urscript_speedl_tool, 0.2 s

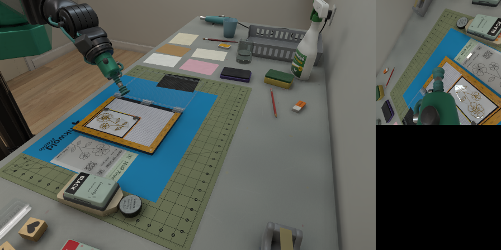R -140 300 489, 54 68 -49, -82 30 -49, 40. Camera 452, 1 63 78, 100 -1 0

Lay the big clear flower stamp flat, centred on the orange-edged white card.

speedl(in_tool([0.004, -0.002, 0.003, 0.02, 0.02, 0.01]), a=5)
rq_move(0)
